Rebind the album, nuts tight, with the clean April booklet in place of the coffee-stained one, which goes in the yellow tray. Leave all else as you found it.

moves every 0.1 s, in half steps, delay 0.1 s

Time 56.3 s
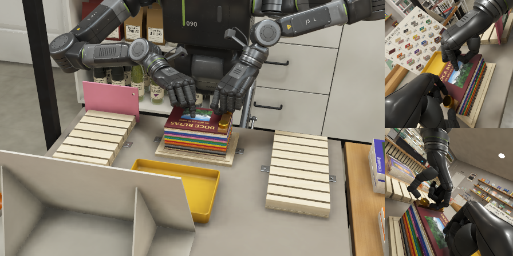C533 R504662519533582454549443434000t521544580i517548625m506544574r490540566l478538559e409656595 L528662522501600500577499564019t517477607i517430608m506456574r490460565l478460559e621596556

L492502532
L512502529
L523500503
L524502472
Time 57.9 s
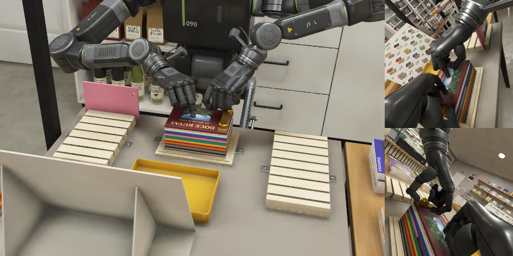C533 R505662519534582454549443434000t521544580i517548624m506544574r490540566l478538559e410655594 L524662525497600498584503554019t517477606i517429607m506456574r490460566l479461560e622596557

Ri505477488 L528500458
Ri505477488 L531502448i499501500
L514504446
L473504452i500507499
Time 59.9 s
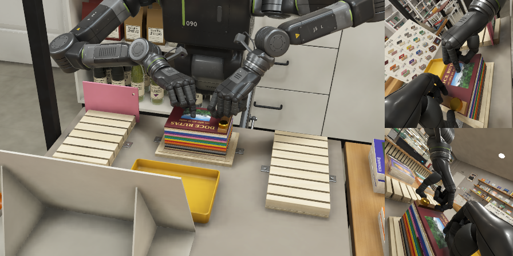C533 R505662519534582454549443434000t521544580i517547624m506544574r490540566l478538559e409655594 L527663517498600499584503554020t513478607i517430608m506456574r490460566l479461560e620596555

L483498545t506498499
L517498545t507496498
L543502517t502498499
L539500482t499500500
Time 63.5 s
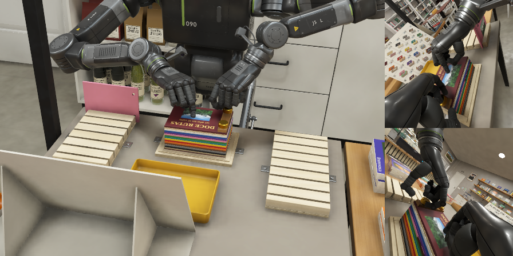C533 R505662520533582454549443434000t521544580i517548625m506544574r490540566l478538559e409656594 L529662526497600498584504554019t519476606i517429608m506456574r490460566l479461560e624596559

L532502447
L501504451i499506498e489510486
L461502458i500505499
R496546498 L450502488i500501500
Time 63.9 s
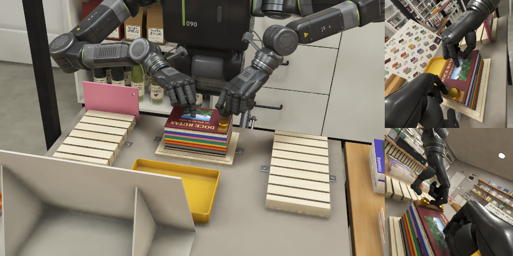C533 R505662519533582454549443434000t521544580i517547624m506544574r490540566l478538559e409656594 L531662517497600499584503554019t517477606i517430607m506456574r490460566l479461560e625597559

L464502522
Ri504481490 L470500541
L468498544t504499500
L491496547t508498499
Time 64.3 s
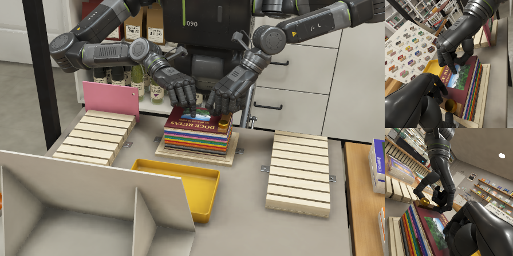C533 R505662519533582454549443434000t521544580i518546624m506544574r490540566l478538559e409655594 L526663521498600499584503554021t510479607i517430608m506456574r490460566l479461560e620596555

L525498540t508497498
L544500507t502499499
L536502474t499500500
Ri504480490 L530502455e512502511
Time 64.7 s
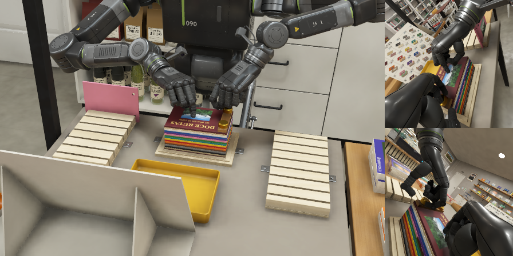C533 R505662520534582454549443434000t521544580i517548624m506544574r490540566l478538559e409655594 L529662527497600498584503554018t519476606i517430608m506456574r490460566l479461560e625598559

Ri504479490 L532504447
L501502451i500506498
L463502458t499500500
Ri504481491 L450500488
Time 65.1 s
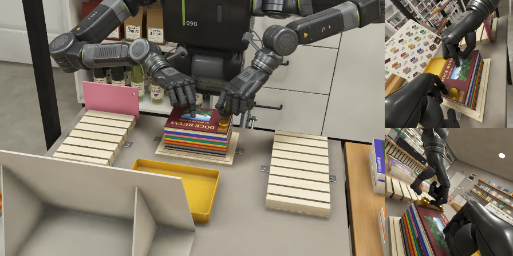C533 R505662519533582454549443434000t521544580i517547624m506544574r490540566l478538559e409655594 L532662518497600499584503554019t517477606i517429608m506456574r490460566l479461560e625598559

L464500522i500499500
L470500541e488488494
L467500546t506499500e486486493
L491500552e509496509
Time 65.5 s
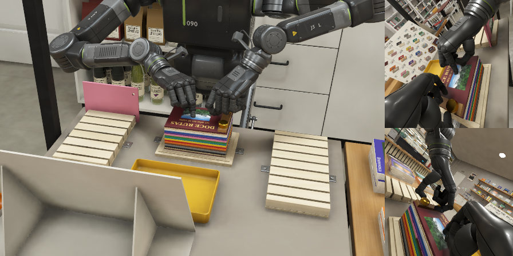C533 R505662519533583454550444434000t521544580i518544623m506544574r490540566l478538559e409655594 L526662520498600498584503554020t507478607i517429607m506456574r490460566l479461560e620596555

L523498543t511497499e536504530
Ri504483492 L543502509t503499499e542510533
Ri503483492 L536500474t499500500
L530502455
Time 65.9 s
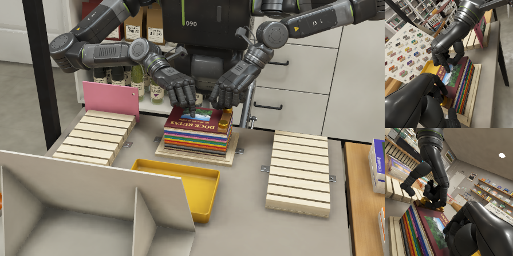C533 R505662519533583454549444434000t521544580i517546624m506544574r490540566l478538559e410655594 L529662526497600498584504554019t519476606i517428607m506456574r490460566l479461560e624596559

Ri503483492 L532502447i499503500
Ri503483492 L501504451i499506499
R496546498 L463500458i500505499
Ri503484492 L450500488i500501500
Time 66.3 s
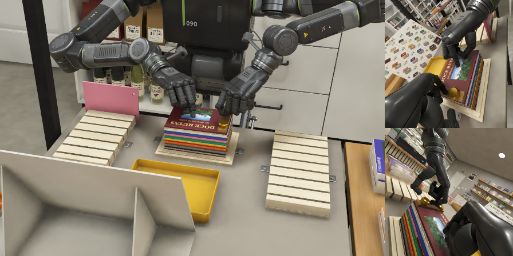C533 R505662519533583454549444434000t521544580i517547624m506544574r490540566l478538559e409655594 L531662517497600498584503554019t517477606i517430608m506456574r490460566l479461560e625598559

L464500522
L470502541i500499500e488488494
L467502546e486486493
L491502552t510499500e509494509
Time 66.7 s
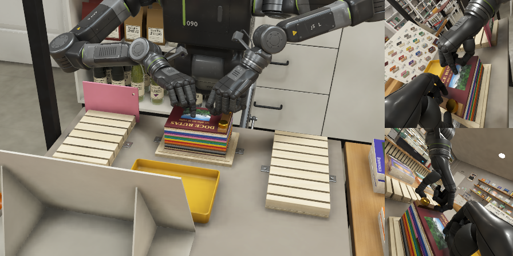C533 R505662519533583454549444434000t521544580i518546624m506544574r490540566l478538559e409655595 L526662520498600498584503554020t508478607i517430608m506456574r490460566l479461560e620596555

Ri503484492 L524498541t509497499e536504530
L544502507t503499499
Ri504482491 L535502471t499500500
L530502455
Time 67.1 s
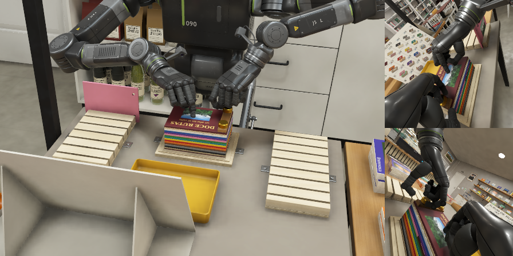C533 R504662520534582454549443434000t521544580i517549625m506544574r490540566l478538559e409656595 L529662527497600498584504554018t519476606i517429608m506456574r490460566l479461560e624596559

Ri504481491 L532502447
Ri504482492 L500504453i500505499
L460502459i500504499
Ri504481491 L452502489i500501500
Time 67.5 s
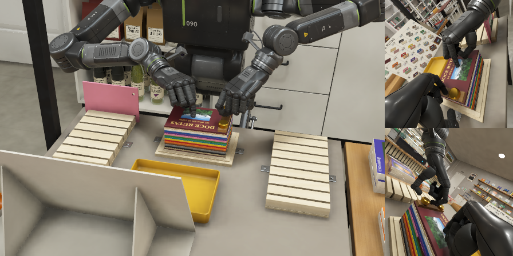C533 R504662520533582454549443434000t521544580i517548625m506544574r490540566l478538559e409655595 L532662518497600499584503554019t517477606i517429608m506456574r490460566l479461560e625597559

Ri504482491 L464500522e481486488
L471500539i500499500e483484494
L469498543
Ri504483492 L493500544t505497499
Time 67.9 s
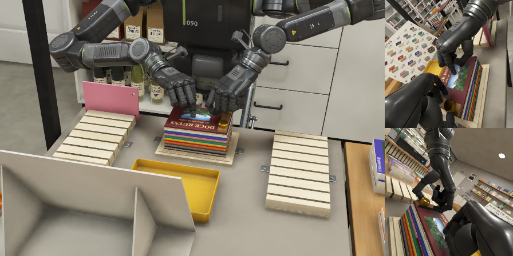C533 R505662519533582454549443434000t521544580i517546624m506544574r490540566l478538559e409655595 L525663522497600499584503554021t514479608i517430608m506456574r490460566l479461560e620595555

L532500534t503497498
L546502506t501499499
Ri504482492 L536502474t499500500
L528502454
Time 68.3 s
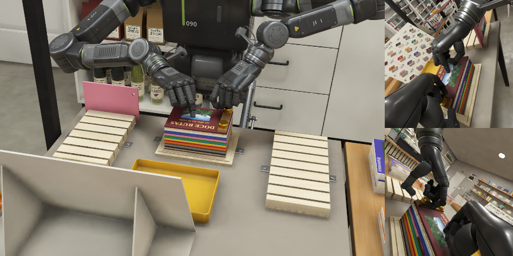C533 R504662520533582454549443434000t521544580i517548624m506544574r490540566l478538559e409656595 L529662526497600498584504554019t518476606i517428608m506456574r490460566l479461560e624596559

Ri503483492 L531504448i499504499
Ri504482492 L499502454i500506499e484494487
Ri503483492 L460500459i500504499e455482466
L450500488i500501500e457482469
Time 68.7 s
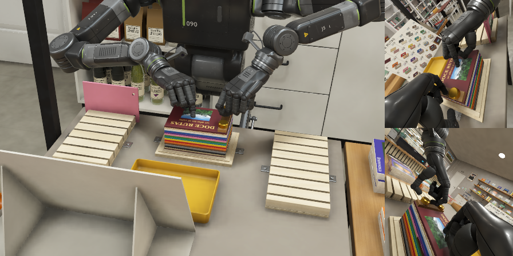C533 R505662519533583454549444434000t521544580i517547624m506544574r490540566l478538559e409655594 L531662518497600499584503554018t517476606i517430608m506456574r490460566l479461560e625597559

Ri503484492 L462500521i500499500e478488486
L471502539e488490494
L465502543t506500500e480486490
Ri503483492 L466498527t508499499e480488490
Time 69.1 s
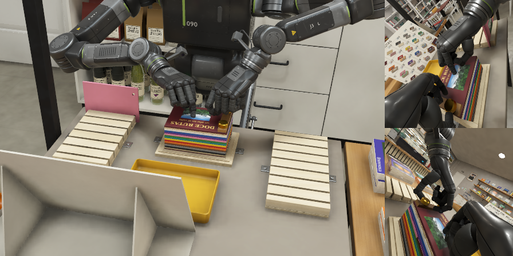C533 R505662519533582454549443434000t521544580i518547624m506544574r490540566l478538559e409655594 L526663520498600499584503554020t511478607i517430608m506456574r490460566l479461560e619594555

Ri504483491 L477500506t505497498e490496493
Ri504482492 Lt501499499
Ri504482492 Lt499500500
hold
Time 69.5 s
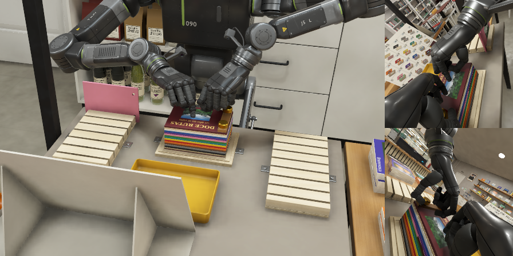C533 R504662520534582454549443434000t521544580i517549625m506544574r490540566l478538559e409656595 L521662524497600498584503554018t519476606i517430608m506456574r490460566l479461560e617593554

hold
L514500503t499500500
Ri503484492 L531500505
L536500491502500496500
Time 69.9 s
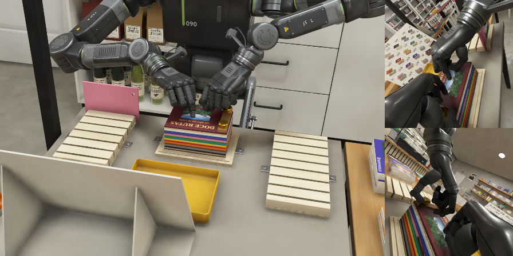C533 R504662520534582454549443434000t521544580i517548624m506544574r490540566l478538559e409655595 L523662524497600498584503554019t517477606i517430608m506456574r490460566l479461560e618593554

L527500478505500494500
Ri504482491 L514500478
hold
hold
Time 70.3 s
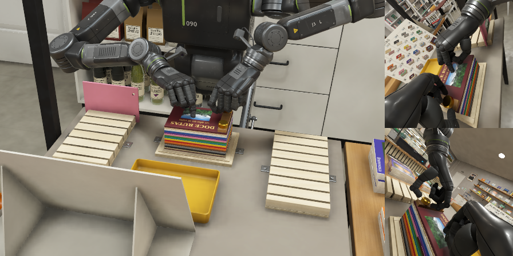C533 R504662520534582454549443434000t521544580i517548625m506544574r490540566l478538559e409655595 L528662522500600501584500554019t517477606i517430608m506456574r490460566l479461560e621594557

Lt500498500i500503500
Lt500496500i500505500
Ri504481491 Lt500496500
Lt501497500i501505500
Lt500498500i500501500
